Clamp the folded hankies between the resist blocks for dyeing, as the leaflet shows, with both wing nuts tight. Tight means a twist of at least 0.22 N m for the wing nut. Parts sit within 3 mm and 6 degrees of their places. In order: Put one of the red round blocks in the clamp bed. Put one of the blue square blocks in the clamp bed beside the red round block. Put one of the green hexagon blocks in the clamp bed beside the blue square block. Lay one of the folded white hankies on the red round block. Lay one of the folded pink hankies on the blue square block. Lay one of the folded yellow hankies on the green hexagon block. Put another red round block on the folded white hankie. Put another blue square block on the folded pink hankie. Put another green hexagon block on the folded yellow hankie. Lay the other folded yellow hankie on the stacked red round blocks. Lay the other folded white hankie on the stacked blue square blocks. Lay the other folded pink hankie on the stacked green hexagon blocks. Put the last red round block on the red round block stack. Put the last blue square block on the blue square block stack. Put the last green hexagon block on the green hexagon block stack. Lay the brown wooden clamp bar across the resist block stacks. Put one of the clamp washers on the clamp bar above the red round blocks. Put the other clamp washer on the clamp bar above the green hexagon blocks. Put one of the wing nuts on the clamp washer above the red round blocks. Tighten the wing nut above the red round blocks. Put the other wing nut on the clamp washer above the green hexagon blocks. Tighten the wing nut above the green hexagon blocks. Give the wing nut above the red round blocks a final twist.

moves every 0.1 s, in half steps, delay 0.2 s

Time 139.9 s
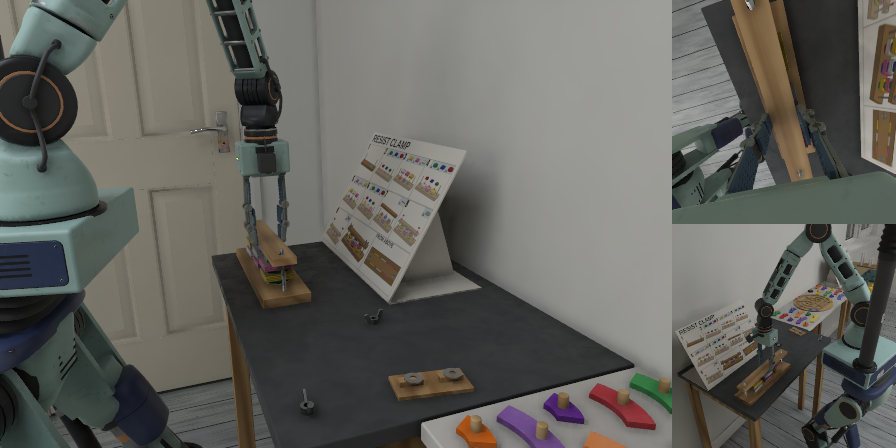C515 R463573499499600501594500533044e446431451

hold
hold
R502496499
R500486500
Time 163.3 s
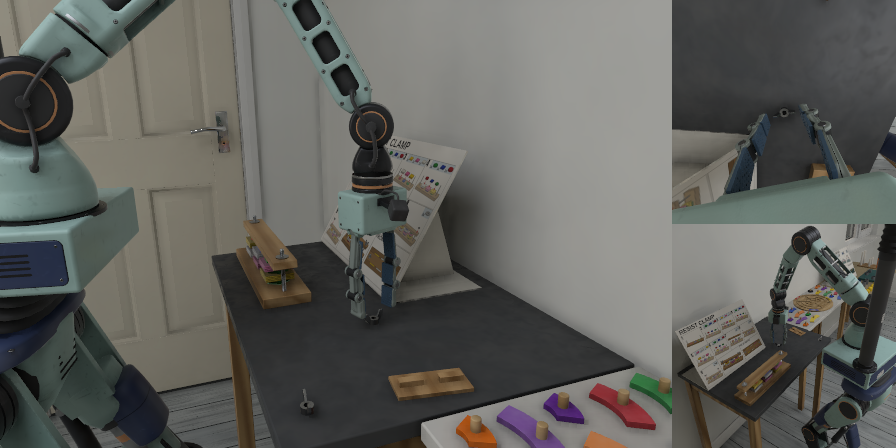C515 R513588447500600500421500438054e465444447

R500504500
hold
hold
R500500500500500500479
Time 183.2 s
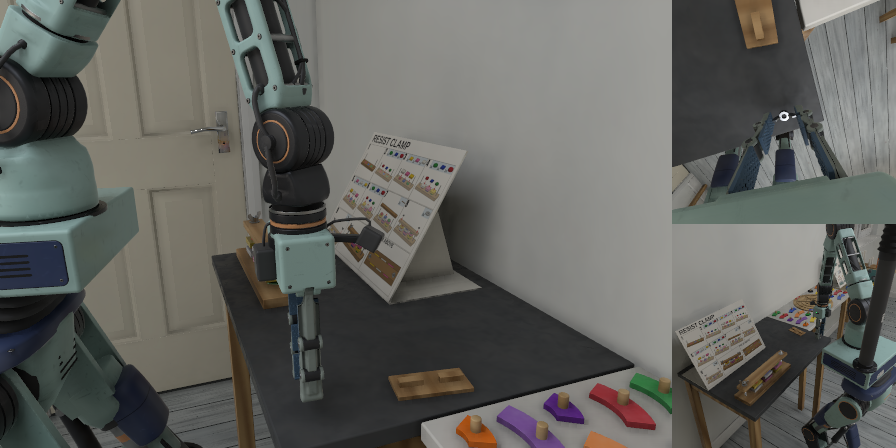C515 R490583391500600500526500403039e459434407

R489472603
R488474604
R487474607
R490476604
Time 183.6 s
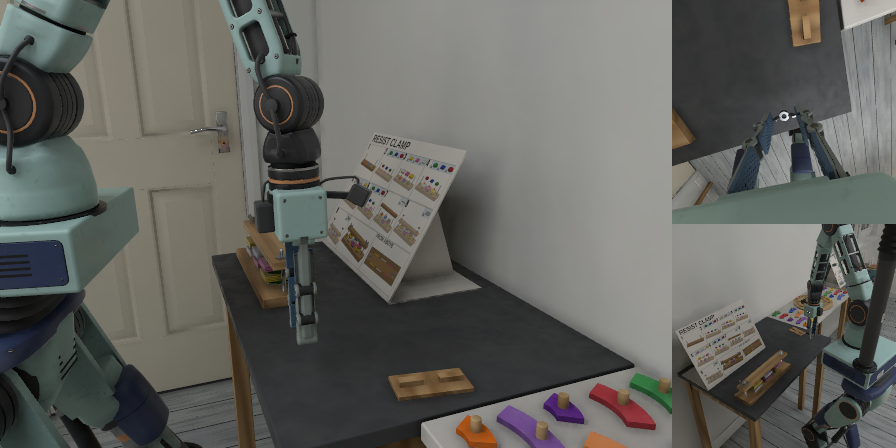C515 R487576411500600499527499404039e451427420

R489476606
R489474606
R488474604
R488476604
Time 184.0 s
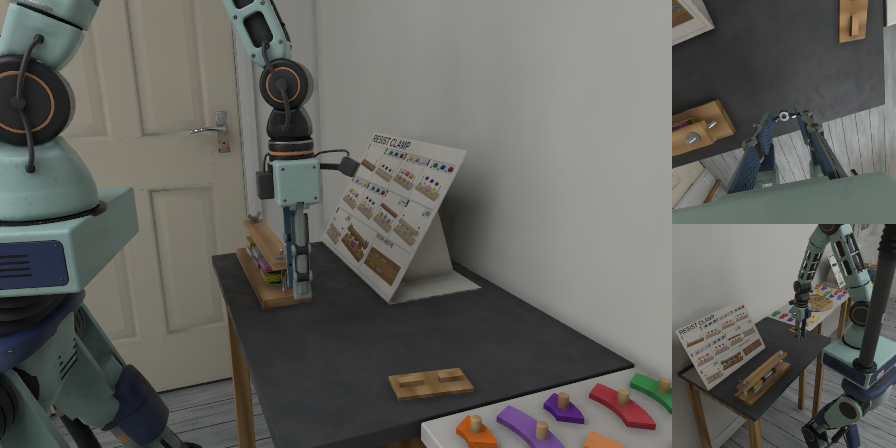C515 R484570434500600499527499404039e443423433

R489476606e465498541
R490476604500498500500
R490480597
R492488583
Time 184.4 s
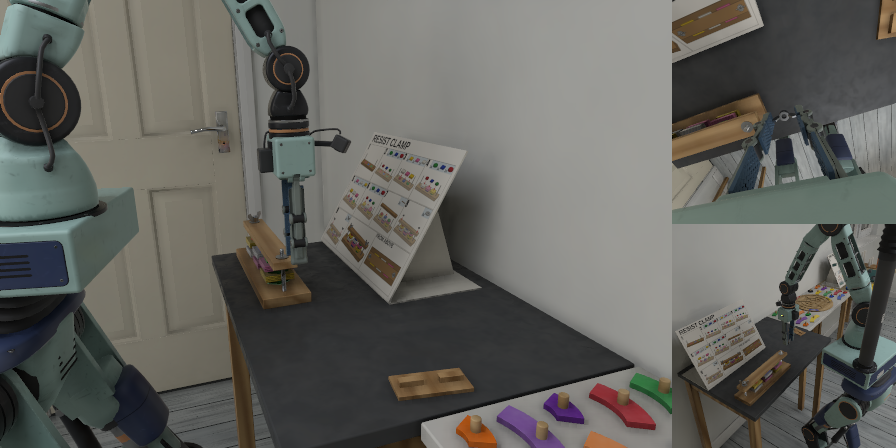C515 R482565457500600499527499404039e434422442

R494498559
R497508532
R498508511
hold
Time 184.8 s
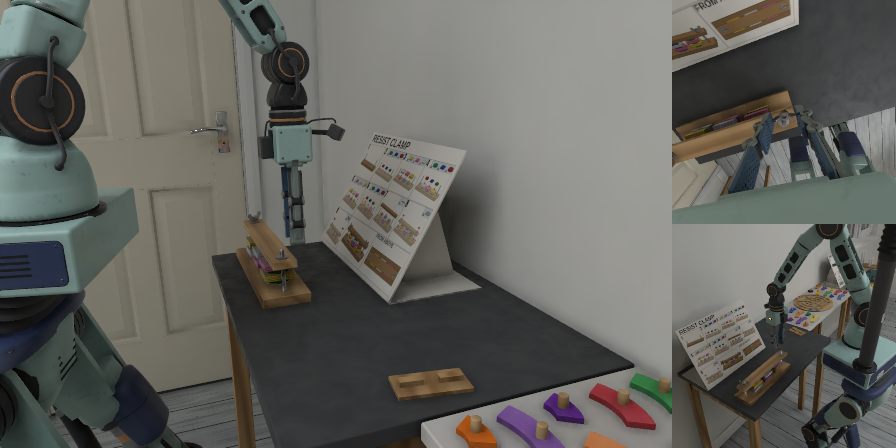C515 R480563472500600499527499404039e431423449

hold
R500500500
R498500501
R489500498
R478502494
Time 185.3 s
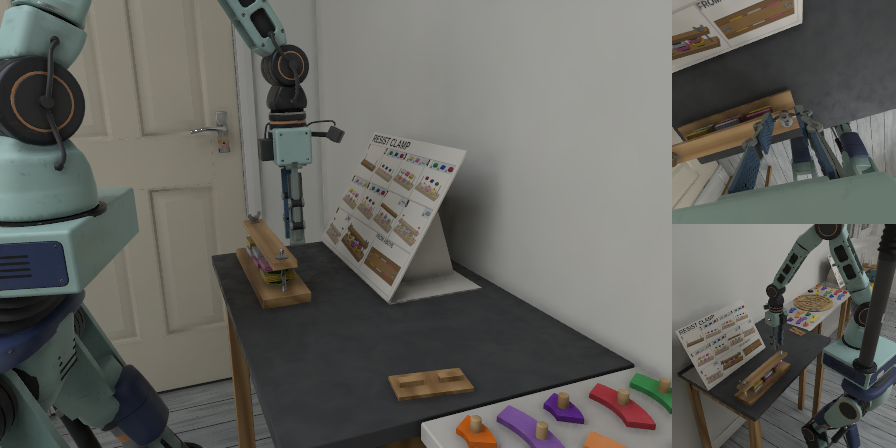C515 R480564473500600499527499404039e431424450

R474502492
R475502493
R485504496
R494508499
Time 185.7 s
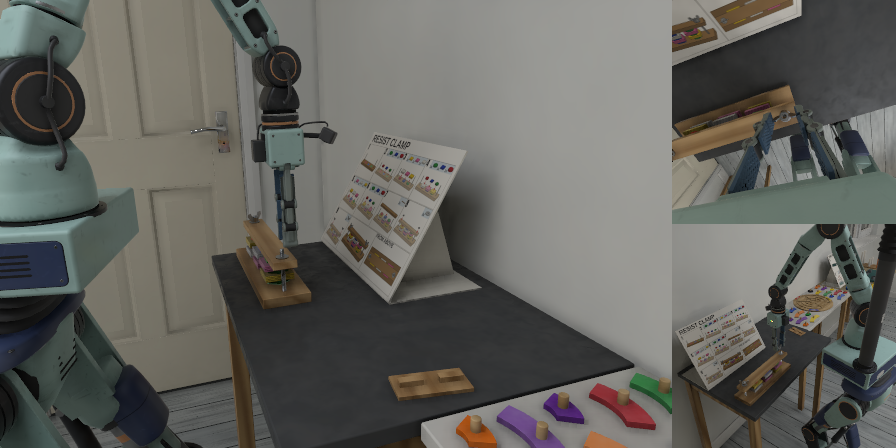C515 R476564472501600499528499404039e430423449

R500510500
R500508500
R500506500
R500506500
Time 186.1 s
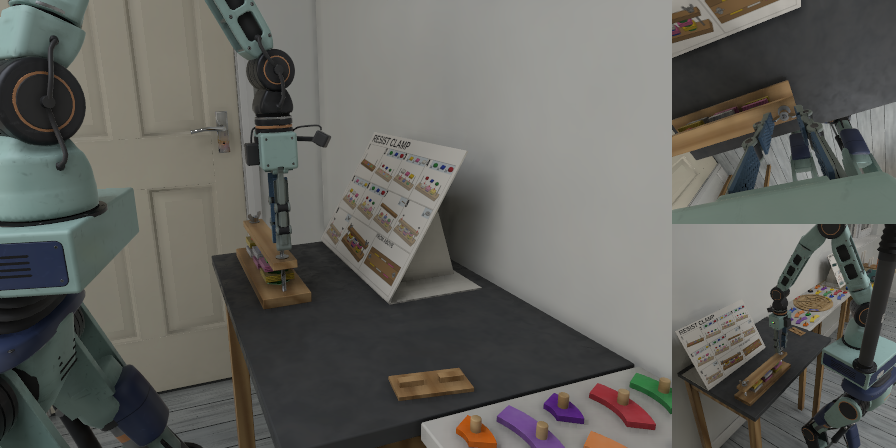C515 R474566471500600499528499404039e430423449

hold
hold
hold
R500504500
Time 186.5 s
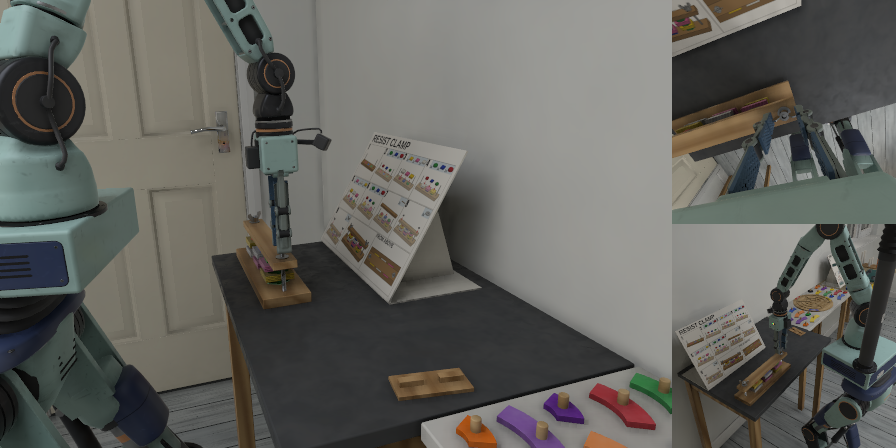C515 R474567471500600499527499404039e430423450

R500510500
R500512500
R498512501500508500500
R498512501500540500500
R498508501500574500500
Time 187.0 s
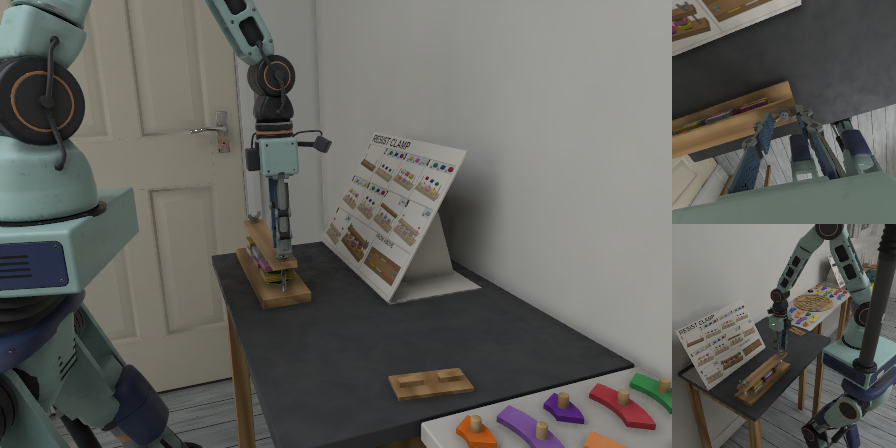C515 R474568471500600499527499404039e431424450

R498506501500590500500
R500506503500594500500
R500506503500594500500
R500506503502594499500
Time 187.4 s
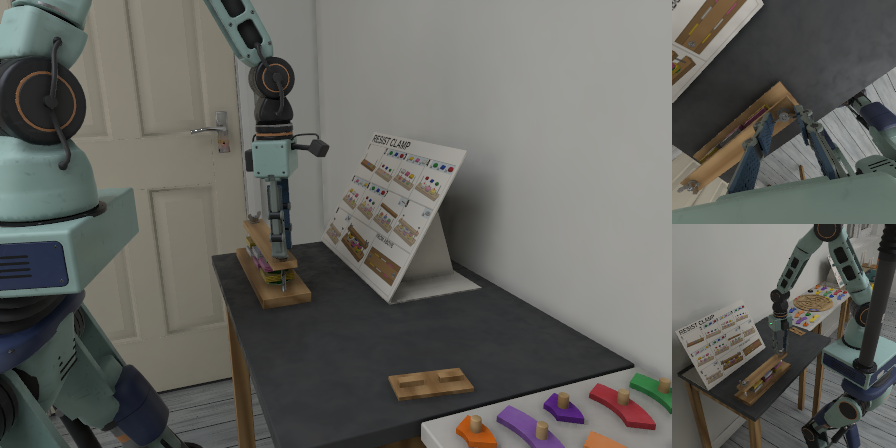C515 R474568471500600499482499402039e430424453

R498506504502594499500e483510530
R498504504500588500514
R498504504500556500511
R500504503
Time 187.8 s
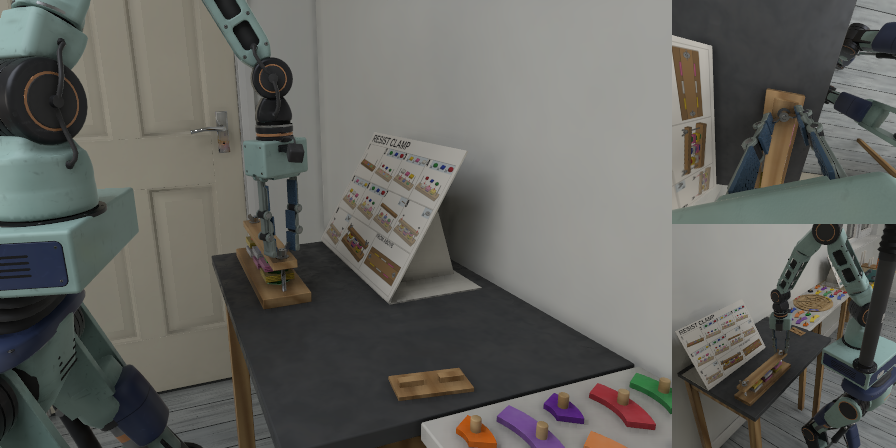C515 R474568471500600500423500436039e426426458

hold
R500500503
R492496516
R487494530
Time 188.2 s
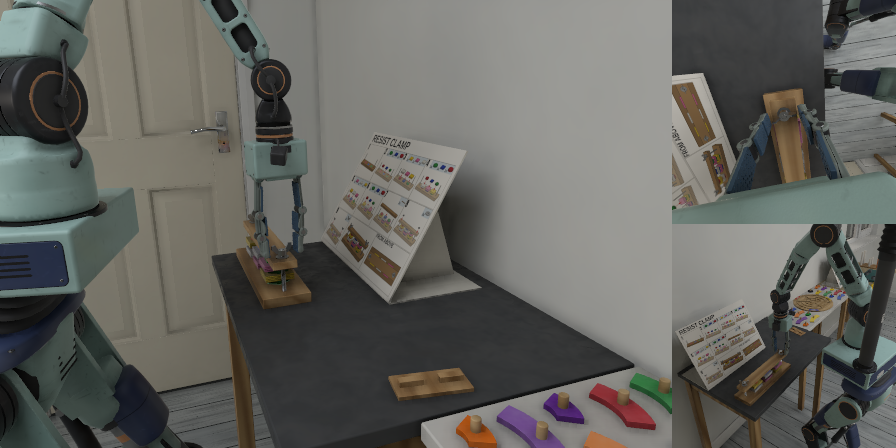C515 R474569471500600500410500457050e425427461

R487494530
R490498520499500498460
R496500508500500500460
R498502501500500500460
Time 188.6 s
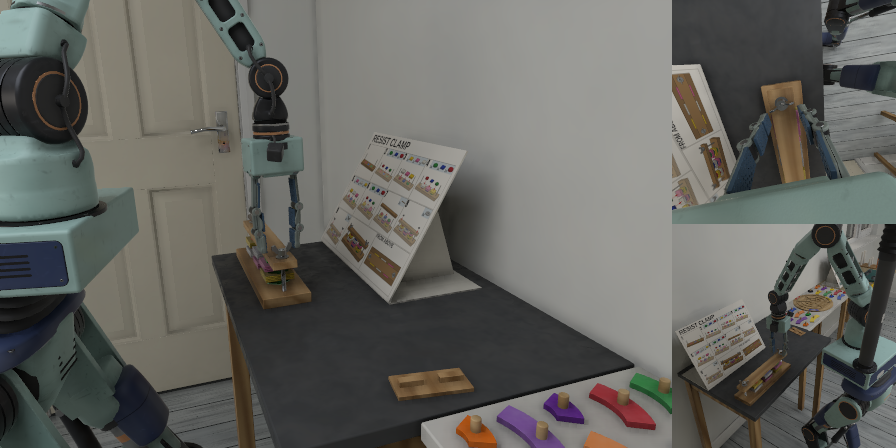C515 R472568476500600500410500456050e422427462

R500500500500500500460
hold
R500500500
hold
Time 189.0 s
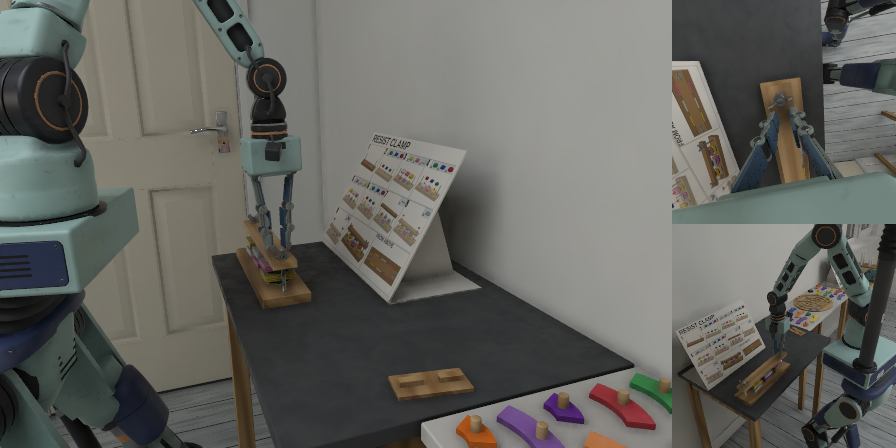C515 R471568477501600499410500456013e421427463

hold
R503500500
R520500500
R537500500
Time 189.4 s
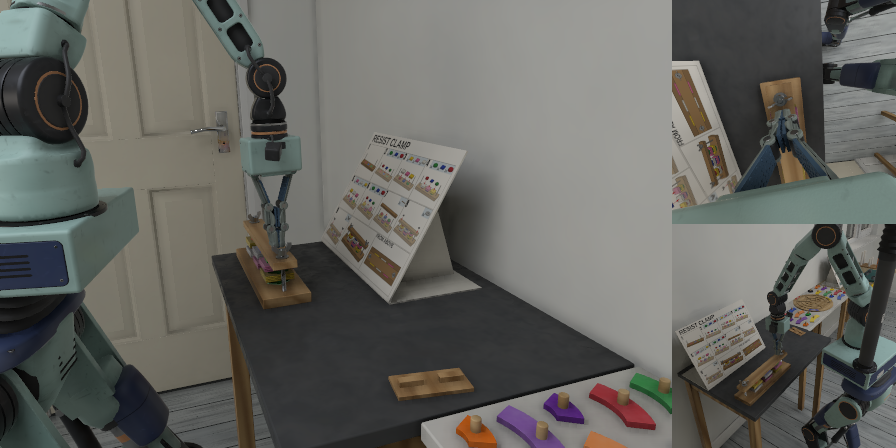C515 R471568477501600499410500456000e421427463

R540500487
R533500473
R521500462
R508500454
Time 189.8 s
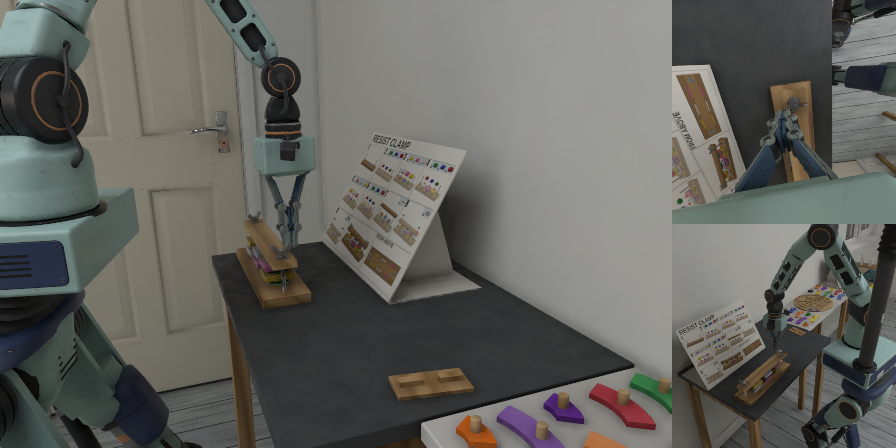C515 R477568476500600499410500456000e425428463

R486500458
R469500465
R460502480
R452502493
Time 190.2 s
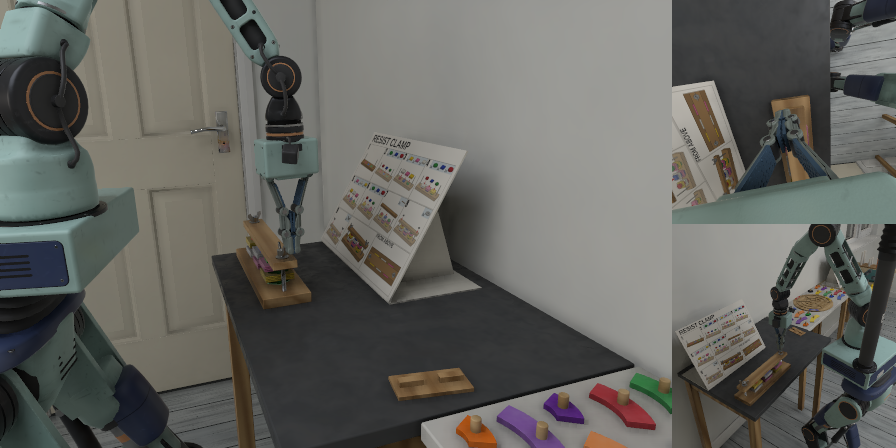C515 R478568468501600500410501456000e428427459

R456500515
R464500532
R479502543
R497502547
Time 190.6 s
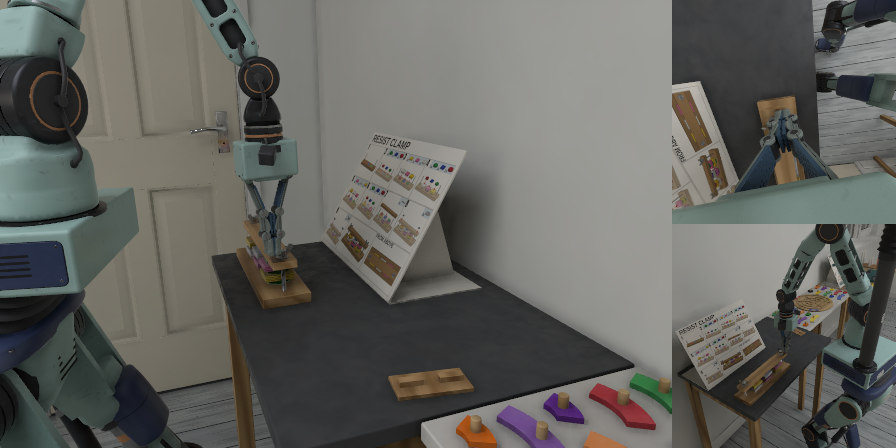C515 R469568467501600499410501457000e423424457

R517500542
R532500533
R544502519
R548500504
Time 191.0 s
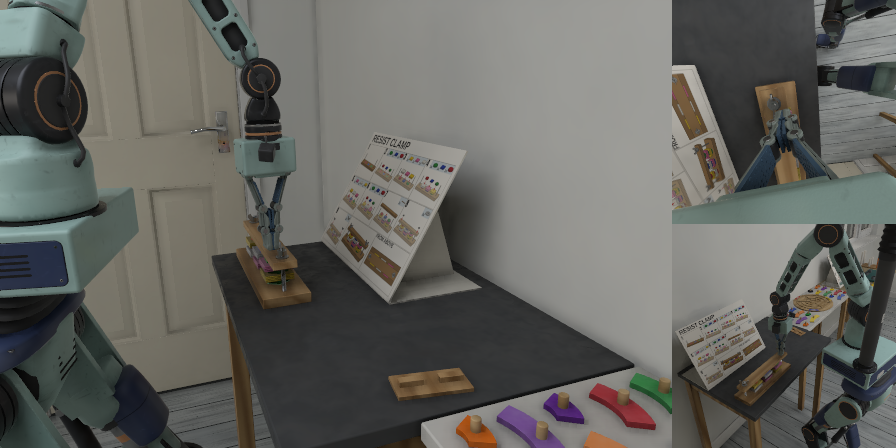C515 R469568476500600499410500456000e421426461

R541500482
R531500467
R516500458
R501500452
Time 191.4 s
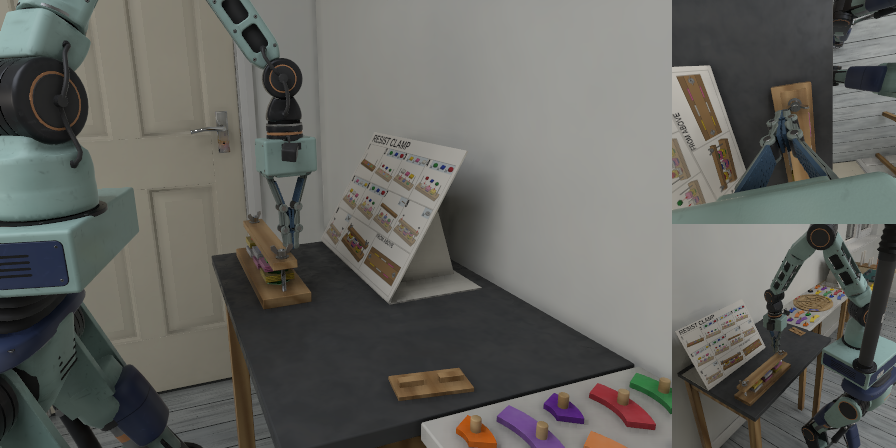C515 R478569475500600499410500456000e426428463

R482500459
R467500469
R456502485
R451502501
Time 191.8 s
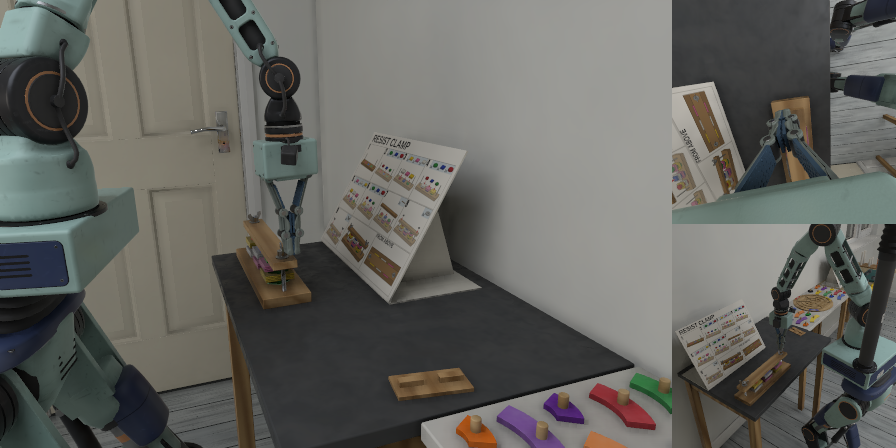C515 R478569467501600500410501457000e428426459

R458502521e472496509
R465502536e475502516
R483502545e486508521
R505500546e495510524
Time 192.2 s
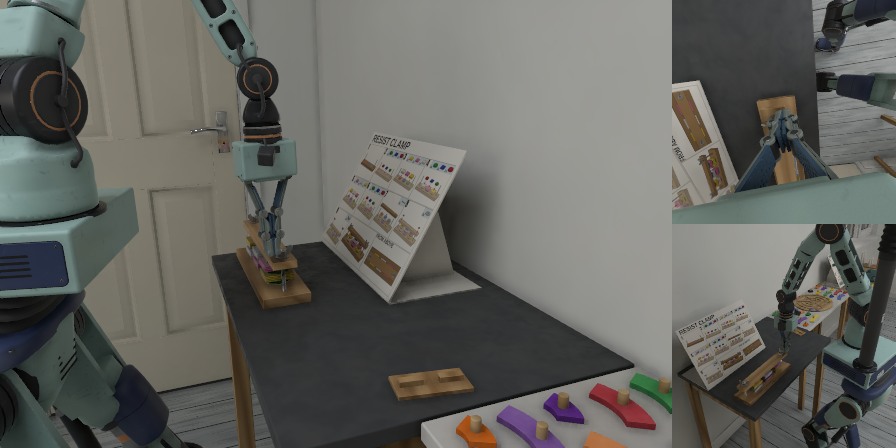C515 R469569468501600499410501457000e423424457

R523500538
R534502529
R545500514
R546500495
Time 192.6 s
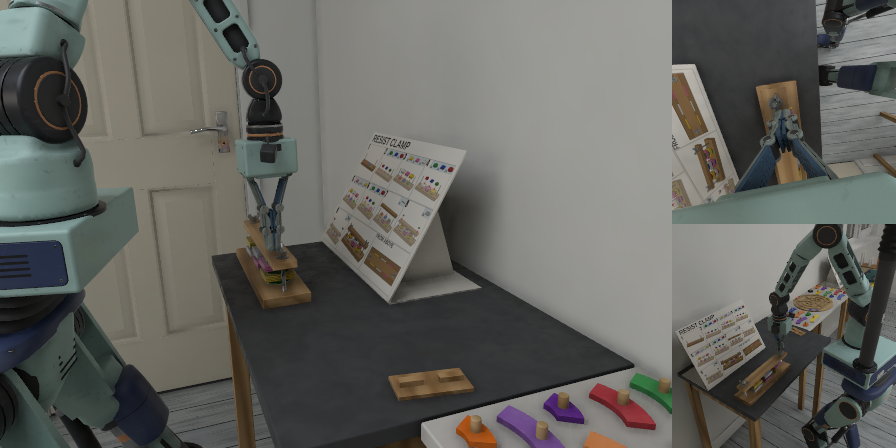C515 R470569476500600499410500456000e421426462

R541500477
R527500465
R512500456
R493500453
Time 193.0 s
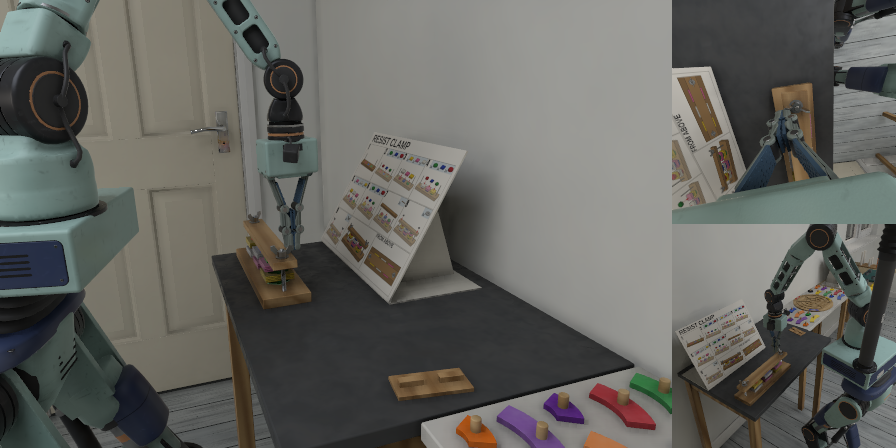C515 R479569475500600499410500456000e426429464

R474500462
R463502473
R453504487
R454502509
